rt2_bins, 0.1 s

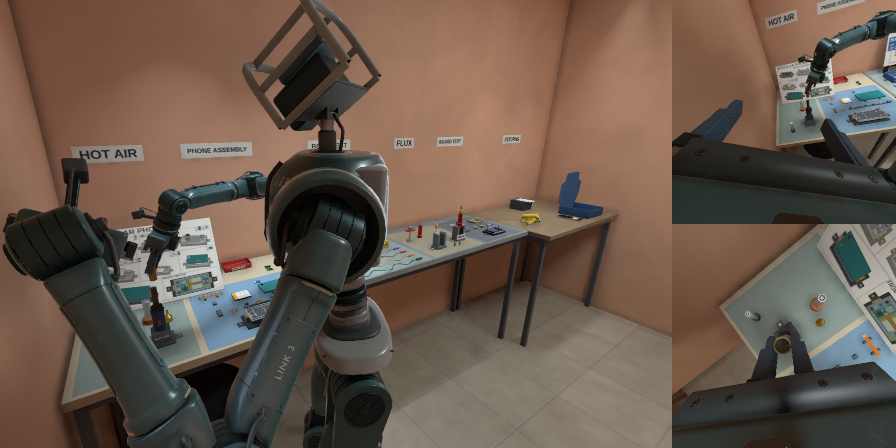R 519 -232 242, 42 0 -91, 2 -100 1, 20. L 422 175 471, 44 -86 -25, -85 -31 -42, 110. Base. Camera 92 691 637, -11 -95 -29, -99 12 0

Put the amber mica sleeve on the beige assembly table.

0 126 118 123 128 128 128 215 128 128 128 128 128 128 0 128 128 128
